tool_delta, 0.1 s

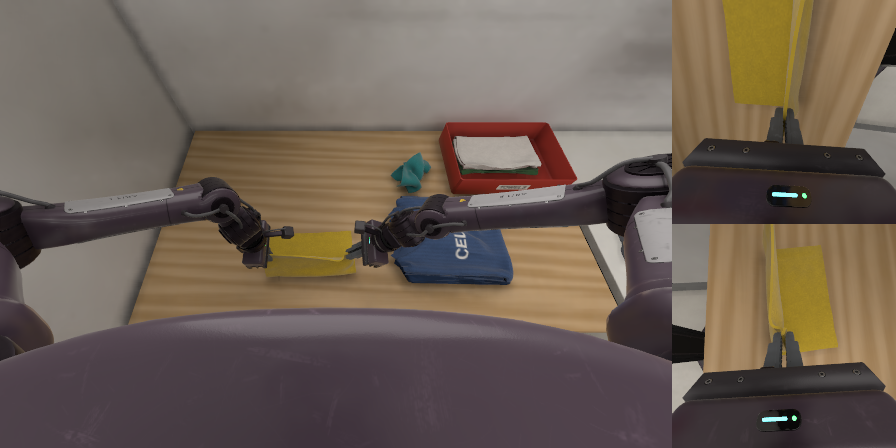R 42 699 274, -57 82 3, -2 -5 100, 6. L -189 696 265, 5 100 5, 2 5 -100, 3. Base. Head 0 62. Camera 816, 0 88 47, 100 0 0

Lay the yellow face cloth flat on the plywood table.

R493521510506499503502 L499480513494499499497 B500500500
